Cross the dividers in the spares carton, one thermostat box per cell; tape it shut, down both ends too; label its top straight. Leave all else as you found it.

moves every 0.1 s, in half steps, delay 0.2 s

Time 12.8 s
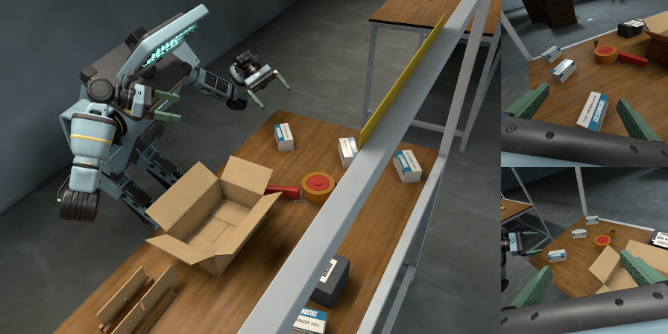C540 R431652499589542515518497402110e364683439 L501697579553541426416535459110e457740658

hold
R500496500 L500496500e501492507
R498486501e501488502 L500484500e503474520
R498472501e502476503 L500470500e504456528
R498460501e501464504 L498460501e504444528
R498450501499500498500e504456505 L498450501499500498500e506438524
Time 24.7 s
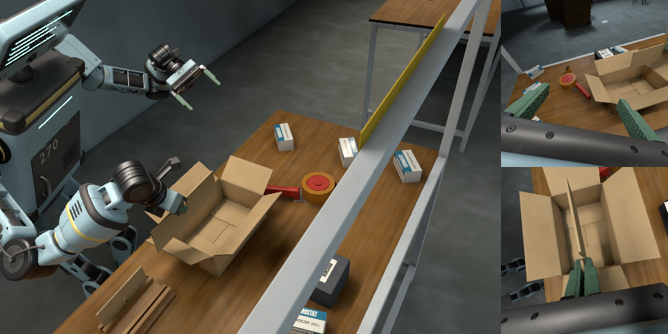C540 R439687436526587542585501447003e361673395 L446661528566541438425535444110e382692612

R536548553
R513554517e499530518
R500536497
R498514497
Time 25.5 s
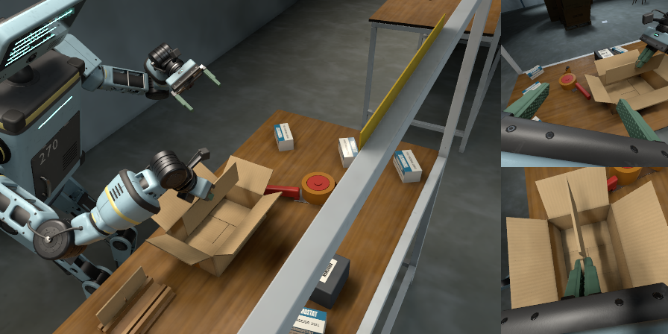C540 R449698452527587542584500446003e366677405 L446661528566541438425535444110e382692612

R499556498
R500564500
R502568499500502500500
R502568499
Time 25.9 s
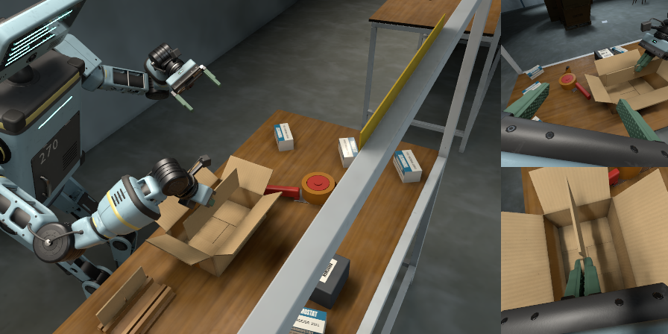C540 R449707452527587542584500446003e364682405 L446661528566541438425535444110e382692612

R500566500
R498562501
R500548500
R500534500
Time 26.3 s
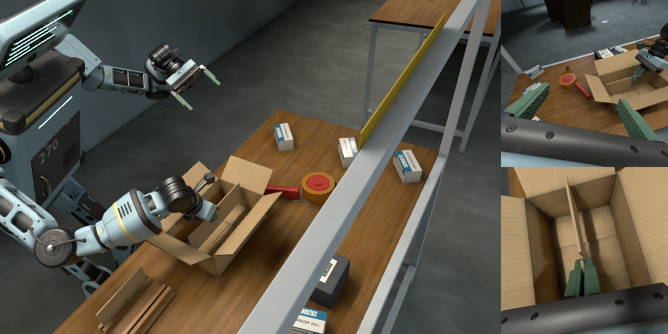C540 R449722451527587542584500446003e361688406 L446661528566541438425535444110e382692612

R500518500
hold
hold
hold
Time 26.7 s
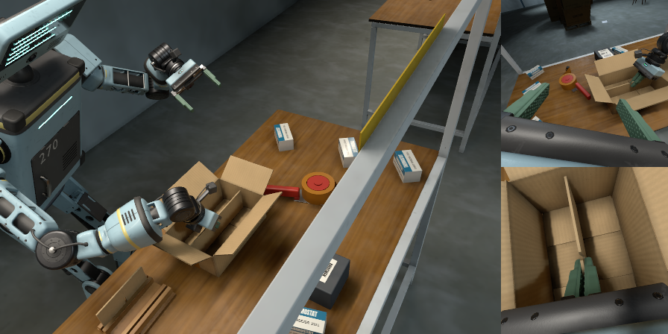C540 R449728452527587542584500446003e361689407 L445661528566541438425535444110e382692612

R500504500501500502510
R500504500500500500506
R500504500500500500500
hold
hold
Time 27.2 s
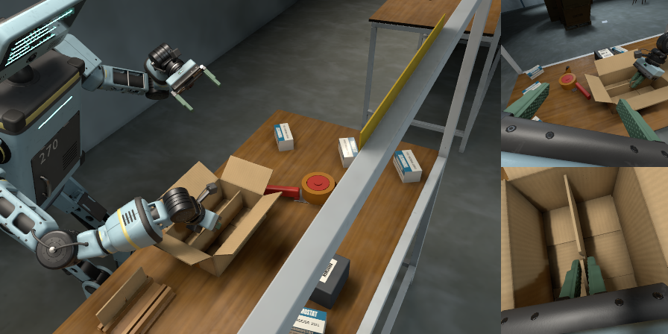C540 R449729452527587542584500446008e361690407 L446662528566541438425535444110e382692612

hold
hold
R500468500
R500434500
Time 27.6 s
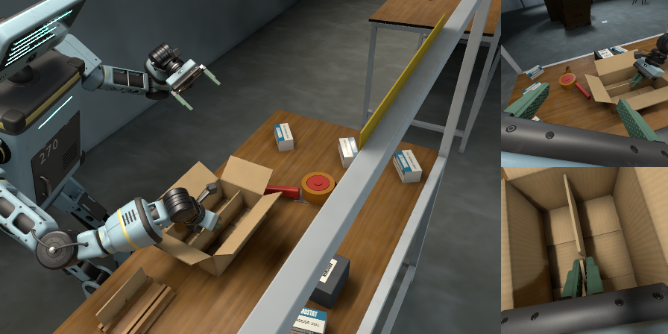C540 R449729452527587542584500446008e361689407 L446661528566541438425535444110e382692612

R500404497
R495392494e514462489
R474396477
R453416456
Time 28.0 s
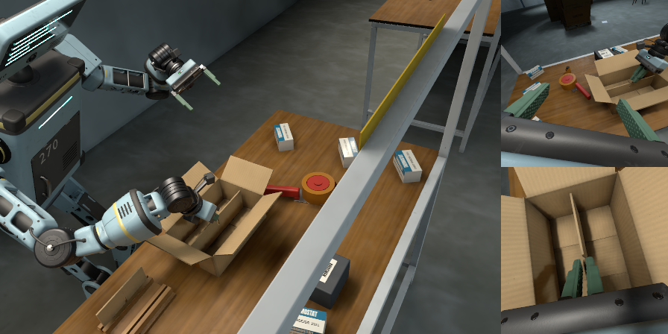C540 R449712451527587542584500445008e364682404 L446661528566541438425535444110e382692612

R433452433500498500500
R417486420
R411504415
R411506415501498502500
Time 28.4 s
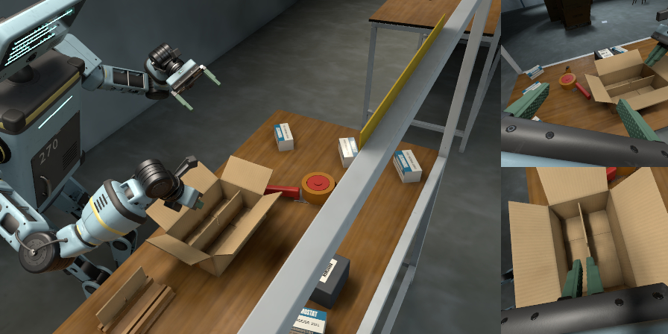C540 R438697440528587542584499446008e354680390 L446661528566541438425535444110e382692612

R411506415
R411506415
R411506415
R411504415498498501500e396480454
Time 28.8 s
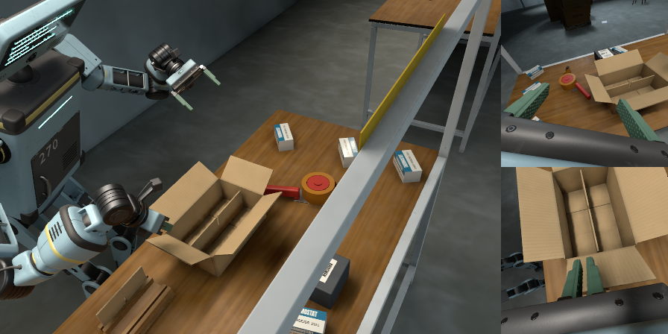C540 R418698421527586542584500446008e333680376 L446661528566541437425535444110e382692612

R412504416
R419504421501498502500
R435502436501498502500
R456504456
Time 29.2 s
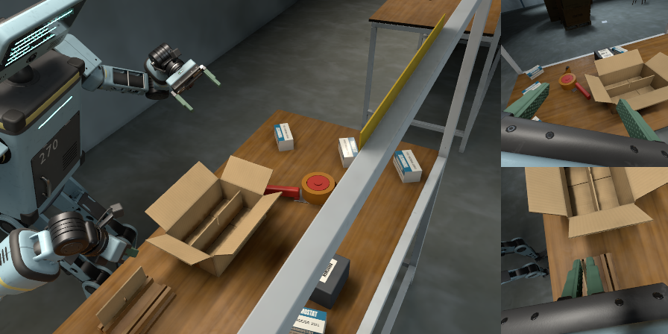C540 R399698402527587542585499447008e310673366 L446661528566541437425535444110e382692612

R477502477
hold
hold
R500502500
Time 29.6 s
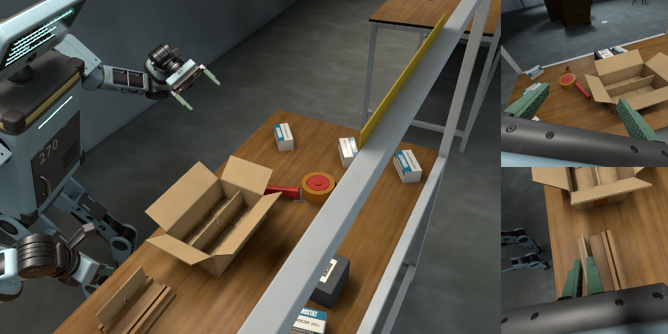C540 R391698394526586543585500448008e302668364 L446661528566541438425535444110e382692612

R501504502500500500527
R506524511
R512548521
R516572531500498500500
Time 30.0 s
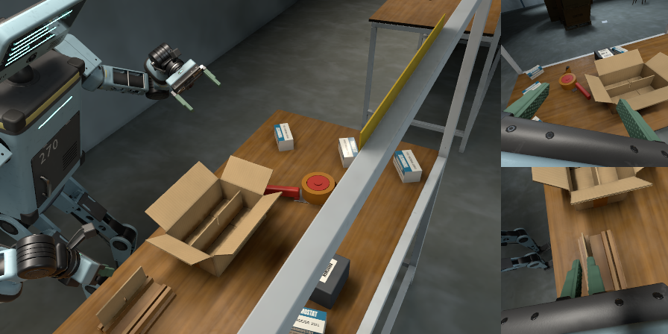C540 R392701395526587543585500448025e302669364 L445661528566541438425535444110e382692612

R520584532
R516578523
R507562512
R501550504
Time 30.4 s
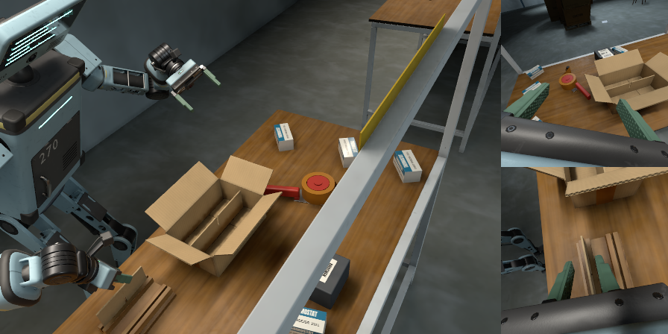C540 R395717401526587543586500449035e305678367 L446661528566541438425535444110e382692612

R501540502
R500524500
hold
hold
